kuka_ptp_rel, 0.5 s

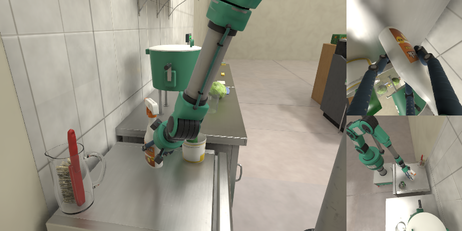R joints -66 16 43 101 39 -34 -18, 441 650 60, 61 49 -62, -64 77 -3, 77. Torso joints 186. Camera -356 419 522, 91 18 -37, 19 -98 -1

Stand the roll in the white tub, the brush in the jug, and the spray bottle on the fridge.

PTP_REL {A1 -3.43, A2 -0.42, A3 2.55, A4 1.49, A5 -2.35, A6 -3.19, A7 2.82}
GRIP(67.4)
